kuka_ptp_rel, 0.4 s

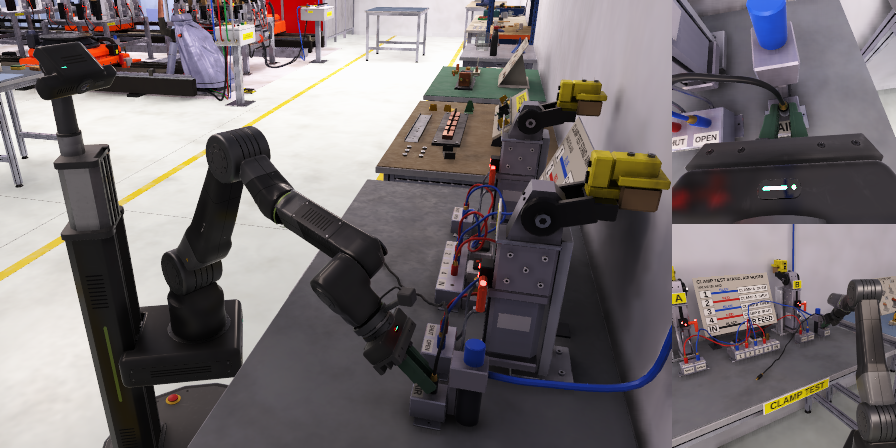R joints 53 41 57 27 42 -39, 507 -587 916, 63 -34 -70, -47 -88 0, 14. Torso joints 271. Base. Camera 250 -1300 1548, 13 90 -42, 99 -14 -1

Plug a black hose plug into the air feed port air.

PTP_REL {A1 0.00, A2 -0.14, A3 0.39, A4 0.40, A5 -0.64, A6 -0.41}
GRIP(27.2)
